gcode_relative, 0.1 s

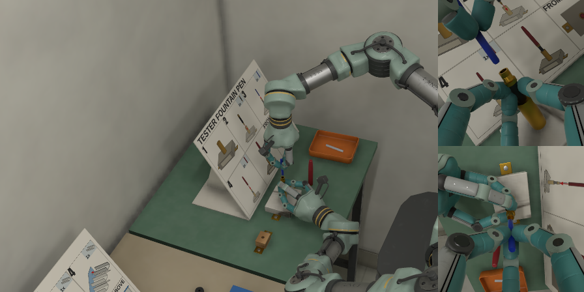R 572 -194 984, 0 0 -100, 82 -58 0, 1, tips 0 -9 146, 8 5 147, -6 4 147. L 568 -186 903, 92 -38 0, -38 -92 0, 4, tips 0 16 145, 5 -5 144, -4 -4 142. Base. Camera 14 921 2166, 42 -62 -66, -86 -49 -9

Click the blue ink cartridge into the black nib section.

T1 G91 G1 X-0.1 Y-0.3 Z-1.1 A0.0 B-0.2 C0.0 S2.0
T2 G91 G1 X0.0 Y0.0 Z0.0 A0.0 B0.0 C0.0 S26.4
